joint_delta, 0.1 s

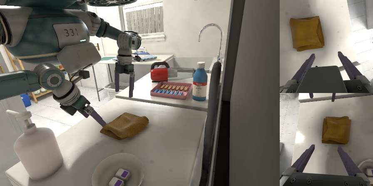R joints 47 54 -81 132 -114 59 -9, 199 -57 952, -6 49 -87, 99 -11 -13, 80. L joints 44 55 -65 136 71 -95 -26, 190 156 970, -14 -9 -99, -98 18 12, 80. Torso joints 663. Camera 600 -380 1238, -47 79 -39, 87 48 -10

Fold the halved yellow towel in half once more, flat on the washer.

done
